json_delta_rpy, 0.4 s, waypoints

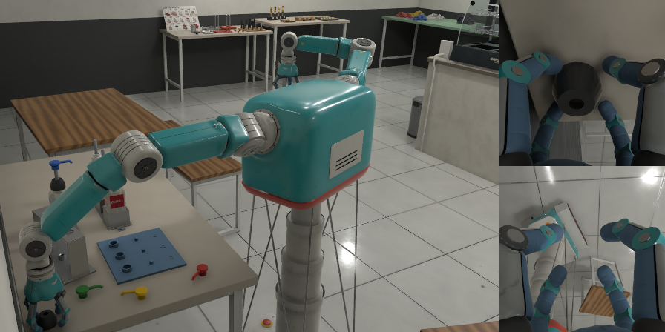R 399 -424 297, -1 0 -100, -93 -36 1, 49, tips 0 -31 123, 31 0 123, 0 31 123, -31 0 123. L 195 805 15, -1 1 -100, 37 -93 -1, 54, tips 0 34 123, 33 0 123, 0 -34 124, -34 0 123. Base. Camera -765 1240 825, 58 -71 -39, -77 -64 2

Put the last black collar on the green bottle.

{"right": {"position": {"x": -0.1, "y": 0.0, "z": 0.0}, "thumb": {"thumb_x": 0.0, "thumb_y": 0.5, "thumb_z": 0.0}, "index": {"index_x": -0.4, "index_y": 0.0, "index_z": -0.1}, "middle": {"middle_x": 0.0, "middle_y": -0.7, "middle_z": -0.1}, "ring": {"ring_x": 0.5, "ring_y": 0.0, "ring_z": -0.1}}, "left": {"position": {"x": 0.3, "y": 0.1, "z": -0.1}, "rotation": {"roll": -0.3, "pitch": -0.3, "yaw": -0.4}, "grip": 0.21, "thumb": {"thumb_x": 0.0, "thumb_y": -8.0, "thumb_z": 0.0}, "index": {"index_x": -9.2, "index_y": 0.0, "index_z": 0.0}, "middle": {"middle_x": 0.0, "middle_y": 9.4, "middle_z": 0.0}, "ring": {"ring_x": 8.0, "ring_y": 0.0, "ring_z": 0.0}}}
